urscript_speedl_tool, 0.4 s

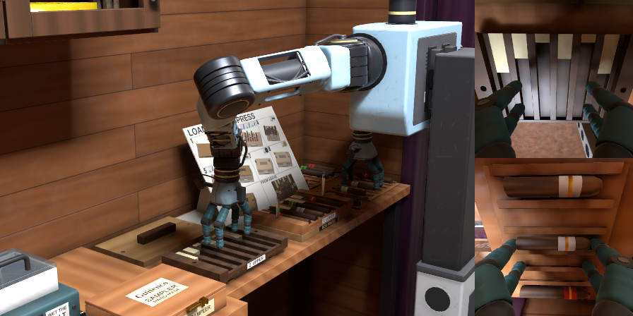R 395 598 1998, 6 100 2, -80 3 60, 97, tips 19 -56 132, 19 57 132, -19 51 132, -19 -51 132. L -27 556 1433, 0 100 0, 60 0 80, 86, tips 19 51 131, 19 -51 131, -19 -51 131, -19 52 131. Base. Camera 617, 0 25 97, 100 1 0

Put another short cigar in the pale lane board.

speedl(in_tool([0.064, -0.012, -0.105, -0.01, -0.06, 0.00]), a=5) # right
rq_move(69) # right
set_thumb([0.000, 0.000, 0.000]) # right
set_index([0.000, -0.003, 0.000]) # right
set_middle([0.000, -0.003, 0.000]) # right
set_ring([0.000, 0.003, 0.000]) # right
speedl(in_tool([0.000, 0.000, 0.000, 0.00, 0.00, 0.00]), a=5) # left
rq_move(58) # left
set_thumb([0.000, 0.000, 0.000]) # left
set_index([0.000, 0.000, 0.000]) # left
set_middle([0.000, 0.000, 0.000]) # left
set_ring([0.000, 0.000, 0.000]) # left
set_base([0.000, 0.000, 0.000])
